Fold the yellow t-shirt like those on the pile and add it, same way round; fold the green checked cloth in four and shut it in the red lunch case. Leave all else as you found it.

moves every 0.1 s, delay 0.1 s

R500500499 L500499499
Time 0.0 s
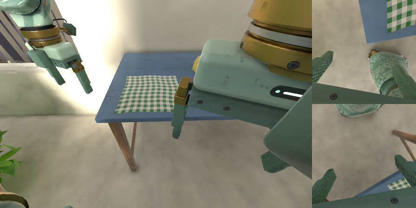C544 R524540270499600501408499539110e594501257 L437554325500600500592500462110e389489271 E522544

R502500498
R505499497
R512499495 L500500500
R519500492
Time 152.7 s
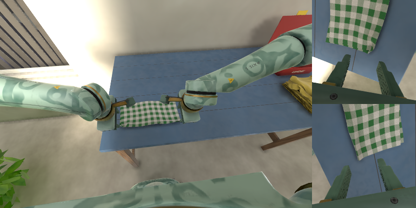C554 R529606314497597526490474596050e595521306 L460607307497597526511526404050e393535283 E493554

L500497501
hold
hold
hold
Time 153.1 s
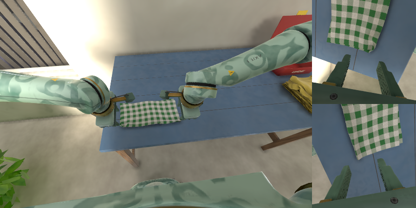C554 R529605315497597524490476596050e595521306 L460605308497597525510525404050e393535283 E493554

hold
R501500499
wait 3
R501500503500503500506 L500499499500497499506
R502500508499506500500 L500499499500494499500
R503500513498510501500 L500500500499490498500
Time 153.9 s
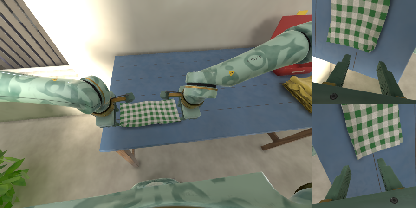C554 R529605316498597524492476597056e596521306 L460605308497597525513525404056e393534283 E493554

R504500516498513501500 L501500500499487498500
R503500518498516501500 L502500500499484497500
R502500518497518501500 L503500500499483497500
R500501518497518501500 L503501500498482497500
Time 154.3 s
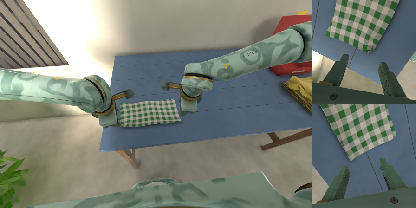C554 R530605323501598521513479597056e596523306 L461606308496597522533523408056e394533285 E493554

R498501517497518501500e493502504 L504501500498482497500
R495501515498518501500 L505501501499482497500
R494501514498518501500 L505501501499483497500
R493502513497518501500 L506502501499483497500
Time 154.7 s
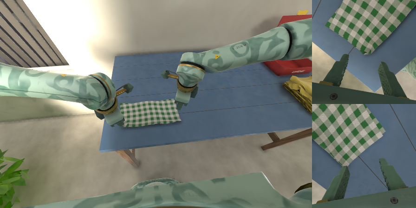C554 R529606330504599516538484591056e592524308 L463606308495598519557519420056e397532287 E493554

R491502512497518501500 L507502501499482497500
R489502511497518501500 L508502501499482497500
R488502510497518501500 L508502501499482497500
R487502509498518502500 L509502501498482496500
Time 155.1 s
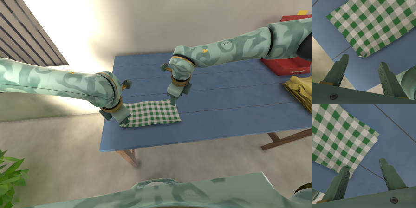C554 R526607335506599509561489578056e586528311 L466607309494599516577515438056e401532289 E493554

R486502508498518502500 L510502502498482496500
R485503507497518501500 L511502502499483497500
R484503507497518501500 L512503502499483497500
R483503507498518501500 L512503502499482497500
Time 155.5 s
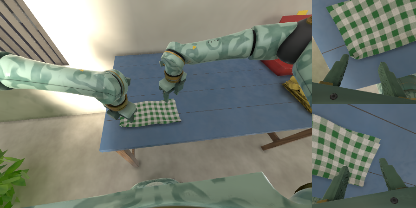C554 R519608339506600503580493559056e580531313 L470608310495599513591510460056e406532292 E493554

R482503506498518501500 L512503502499482497500
R482503505497518501500 L513503502499483497500
R481503506497518502500 L514504502499483496500
R480504506497518502500 L515504502499482496500
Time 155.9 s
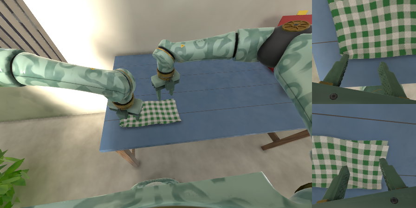C554 R512609342504600498593497536056e572535314 L476610311497599510599505485056e411532294 E493554

R479504505497517501500 L516504502499483497500
R477504504498513501500 L519505502499486498500
R473505502499510501500 L523506502499490498500
R468507498 L531507503
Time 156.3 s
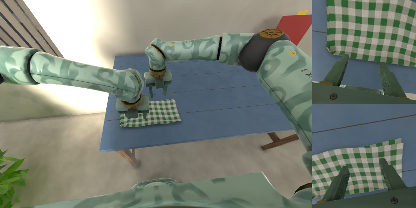C554 R504611344502600493599499516056e565538315 L482612312498600508600501506056e416532296 E493554

R466510495 L534509504500499499500
R477515496 L524514502
R490518498 L510518500
R498519499 L502519500
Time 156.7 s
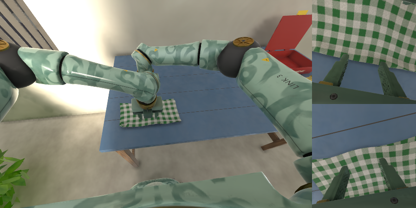C554 R491617343501600493599500511056e552544314 L494617313499600507599500510056e428538300 E493554

R500516500 L501517500
R500510500 L500510500
hold
hold
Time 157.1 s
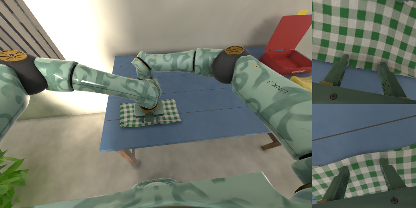C554 R491623343501600493599500511056e551547314 L494623313499600507599500510056e428541299 E493554

L500499499
R501499500500501500500
hold
R500499499500500500500
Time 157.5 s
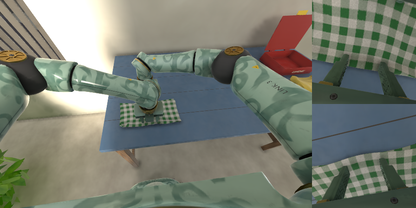C554 R491623343501600493599500510056e551546314 L494623313499600507600500510056e428541299 E493554

hold
R500500499 L500500500
R501504498 L501505499500499500500
R502508497 L502509499
R502506497 L502507499
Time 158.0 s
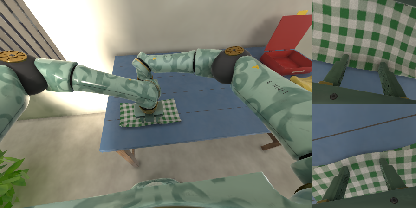C554 R491624342501600493599500511056e552548314 L495625313499600507599500511056e429542300 E493554

R501502499
hold
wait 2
R500501499 L500501500
R500503499 L500503500
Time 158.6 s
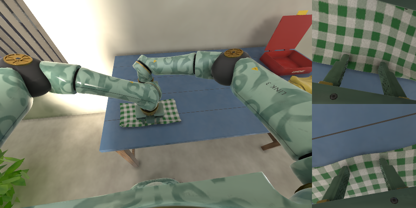C554 R492625342501600493599500511056e552548314 L495626313499600507599500511056e429543300 E493554

R500504499 L500503500
R500503499 L500503499
R500503499 L500503499
R500504499 L501503499
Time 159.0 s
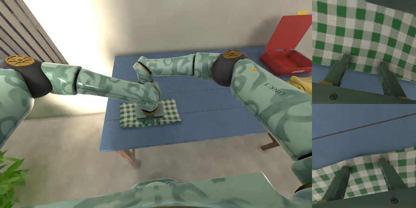C554 R492627342501600493599500511056e552549313 L495627313499600507599500511056e429544300 E493554

L500504500
hold
hold
R500504499500500500490 L500504499500500500490
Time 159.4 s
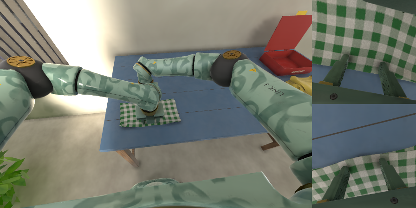C554 R492627342501600494599500511056e551549314 L495627314499600507599500511056e429544300 E493554

hold
R501504499499500500497 L500503500500500500497
hold
R501503500499500500490 L500503500500500500490
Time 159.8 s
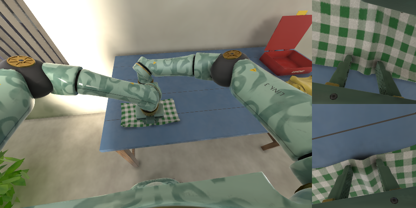C554 R492627342501600494599500511044e552549314 L495627314499600507599500511044e430544300 E493554

hold
R500503499500500500497 L500503499500500500497
R500504499
R501504499500500500490 L500503499500500500490
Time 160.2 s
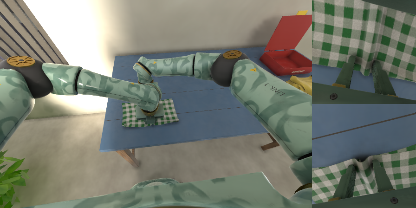C554 R492627342501600494599500511032e552549314 L495627314499600507599500511032e430544300 E493554

R501503499
hold
hold
R500504499499499500490 L499504500500500500490
L499503500500500500490
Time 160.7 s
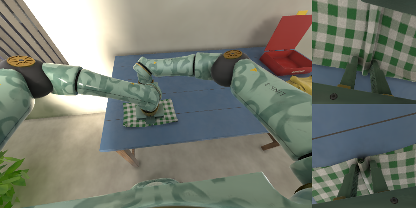C554 R492627342501600494599500511023e552549314 L495627314499600507599500511023e430544300 E493554

R500504500499500500497 L500503500499500500496
hold
R501504500500500500494 L500504499500500500494
R501504500500500500494 L500503499500500500494
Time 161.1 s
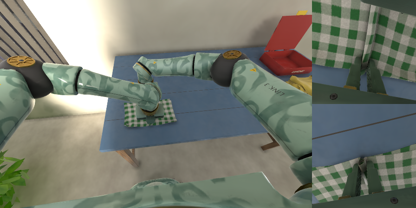C554 R492627342501600493599500511005e552549314 L495627314499600507599500511005e430544300 E493554

hold
L499504499
R500503499
L499504499500500500490
R500504500
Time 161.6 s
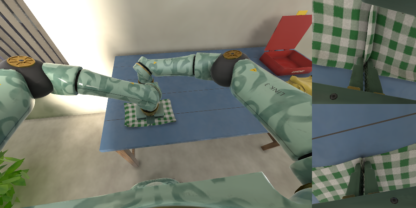C554 R492627342501600493599500511004e552549314 L495627314499600507599500511004e429544300 E493554

L499503499
hold
hold
L499504499
R500503500
hold
R500504500
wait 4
R500503500
hold
R500504500 L499503499
hold
hold
L500504499
hold
hold
R500503500
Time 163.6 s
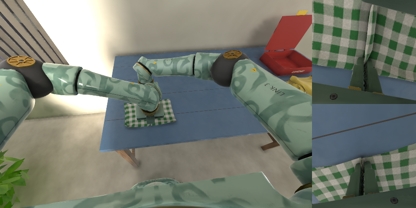C554 R492627342501600493599500511004e552549314 L495627314499600507599500511004e430544300 E493554

hold
R500504500
L499503499
hold
hold
L500504499
hold
R500503500
hold
R500504500
hold
L499503499
hold
L500504500
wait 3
L499503499
hold
hold
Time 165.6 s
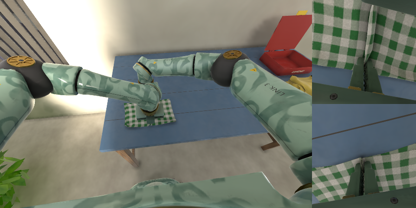C554 R492627342501600493599500511004e552549314 L495627314499600507599500511004e429544300 E493554

R500503500 L500504499
hold
R500504500
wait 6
R500499500 L499499499
R500494500 L499493499
R500486500 L499485499
R500478500500500500495 L500479499
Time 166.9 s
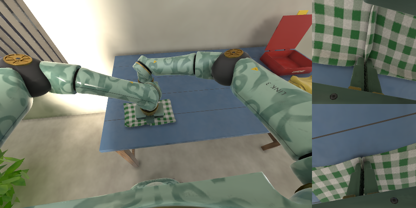C554 R492624342501600493599500511004e553547314 L495624313499600507599500511003e429541299 E493554

R500474500 L500476499
R500473501499500500500 L499473499
R500472501 L499472499
R500471500 L500472498
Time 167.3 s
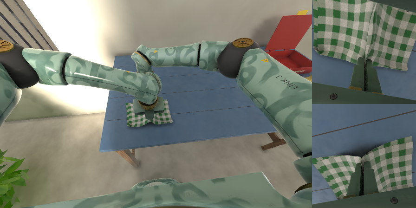C554 R492614342501600492599500511003e554542314 L495615313499600507599500511003e428536299 E493554

R500471500 L501472498500500500500
R501471500499500500500 L501472498
R500471501 L500472499
R500472501 L500472499500500500500
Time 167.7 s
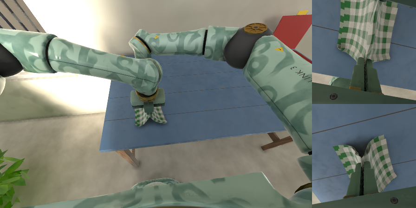C554 R492601342501600491599500511003e555533315 L495601313500600508599500511003e426525298 E493554

R500474500 L500475498
R500476500 L500478498500500501500
R500481501500500500500 L500482499
R500487501 L500487499500499500500
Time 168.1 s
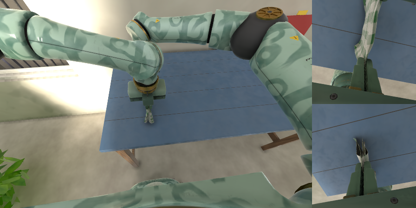C554 R492591342501600491599500511003e555527314 L495592313499600508599500511003e426518297 E493554

R500493501 L500493499
L500498499500500500500
hold
hold
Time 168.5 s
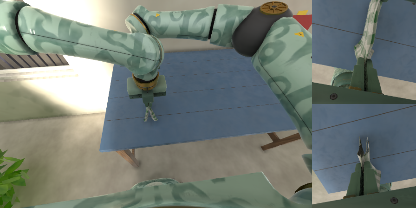C554 R492589342501600490599500511003e555526314 L495590313499600509599500511003e426517297 E493554

hold
hold
hold
hold
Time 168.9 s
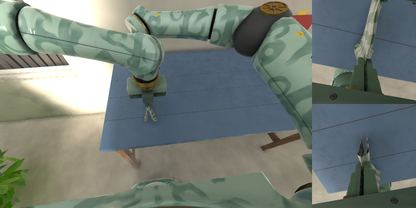C554 R492589342501600490599500511003e555526314 L495590313499600509599500511003e426517297 E493554

hold
hold
hold
hold
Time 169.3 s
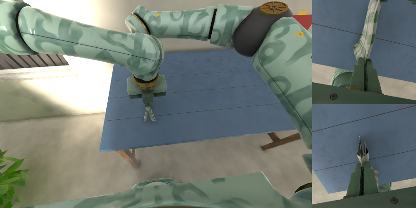C554 R492589342501600490599500511003e555526314 L495590313499600509599500511003e426517297 E493554

hold
hold
hold
hold
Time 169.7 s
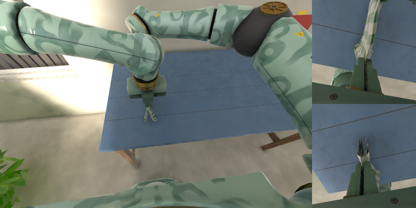C554 R492589342501600490599500511003e555526314 L495590313499600509599500511003e426517297 E493554

hold
hold
hold
hold
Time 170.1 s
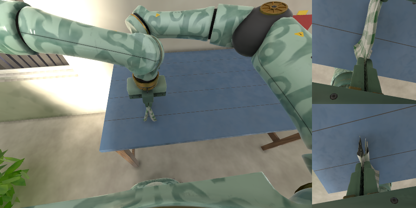C554 R492589342501600490599500511003e555526314 L495590313499600509599500511003e426517297 E493554

hold
hold
hold
hold
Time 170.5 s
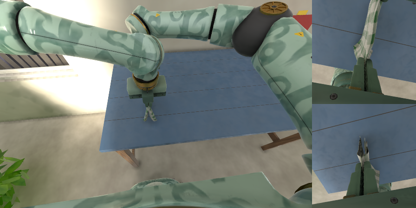C554 R492589342501600490599500511003e555526314 L495590313499600509599500511003e426517297 E493554

hold
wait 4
R501497502500502500500 L499498500500503501500
R502495503500505501500 L497496501500506501500
R504493504500509502500 L496494503500509502500
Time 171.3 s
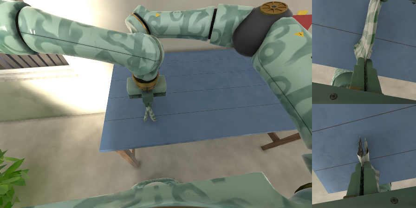C554 R492589342500599490600500509003e556526314 L494589314499600509600501508003e426517297 E493554

R505492505501512502500 L495493504500511502500
R506491506501514502500 L494492506501513503500
R506491506500515502500 L492492506501515503500
R507491505500515503500 L491492507501516503500
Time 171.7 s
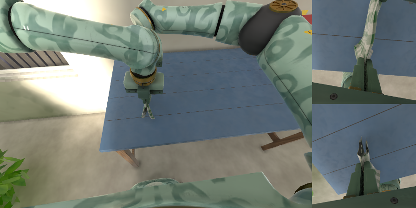C554 R494586344496599491600504491003e560525314 L492586316497599510600504491003e424516296 E493554

R507491505501516503500 L491492507500516503500
R507492505501516503500 L492491508501516504500
R507492504501516503500 L492491509501516504500e495505500
R507492503501516503500 L492492509501516503500e495506500
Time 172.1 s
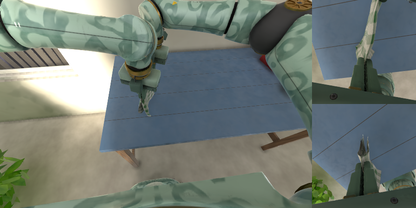C554 R497582347489599494594508468003e567525314 L488583319495599512594509468003e421517296 E493554

R507491503501516502500 L492492509501516503500
R506491502501516502500 L493491509502516503500
R506492502502516502500 L493492509502515502500
R506492502502516502500 L493492511502515502500
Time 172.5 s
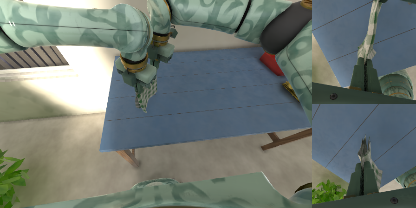C554 R500579348485599498585512449003e571525314 L485580323494599514585512449003e419518295 E493554

R505491501502515503500 L493491512502516503500
R505491501502515502500 L493491511503516503500
R505492500502516502500 L494491511503516502500
R505492500502516502500 L494492511502516502500
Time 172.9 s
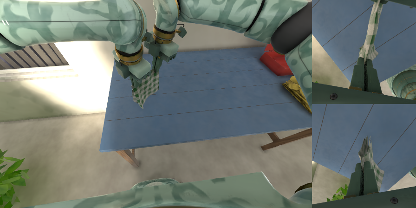C554 R502575349481598505569517430003e577524313 L482576329495598519569517429003e416520295 E493554

R504492500502516502500 L494492512502516502500
R504491500502516501500 L495491513503515502500
R504491499503516501500 L495491513503515502500
R503492499503516501500 L496492512503516501500
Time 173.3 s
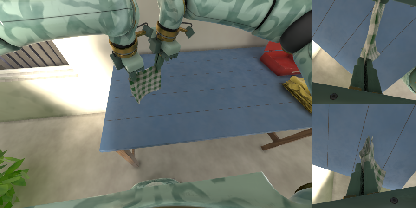C554 R504572349481597513550521416003e581523312 L480573334497597523550521416003e414523294 E493554

R503492499503516501500 L496492513503516501500
R502492499503516501500 L496491513504516501500
R502492499503515501500 L497491513504515501500
R501492499502514501500 L498492512503514501500
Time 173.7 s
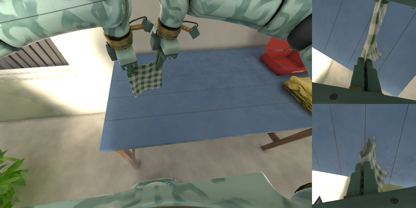C554 R505569348483596522529526408003e582521311 L478570340502596528528526408003e412526294 E493554

R501493498502513500500 L498493511503513501500
R501495498502510500500 L499495509502510500500
R500496499502507500500 L499496506502507500500
R500497500501504500500 L500497503501504500500
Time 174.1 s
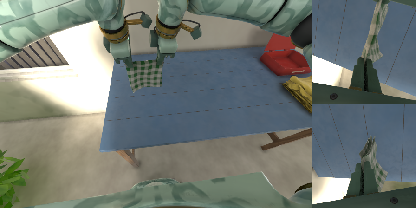C554 R505566348486595528512529405003e581520311 L477567344506595530512529405003e411528294 E493554

hold
hold
hold
hold
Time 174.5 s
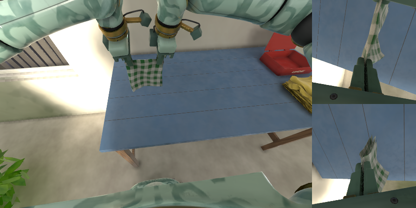C554 R505566348487595528510530405003e581519311 L477567345507595530510530405003e411528294 E493554

hold
hold
R501500499
B500497500
